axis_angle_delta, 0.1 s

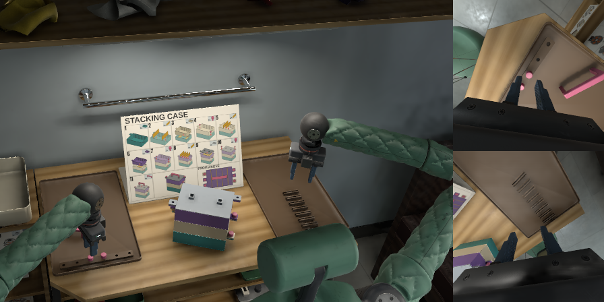R 610 -258 200, 0 0 -100, -43 -90 0, 49. L 559 430 71, 0 0 -100, 94 34 0, 28. Camera -627 538 1455, 71 -30 -64, -30 -95 11

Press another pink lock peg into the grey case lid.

right position: 0.0 0.0 0.0; rotation: 0.99 -0.14 0.06 0.1
left position: 0.1 0.4 -1.5; rotation: 0.81 0.00 -0.59 0.5
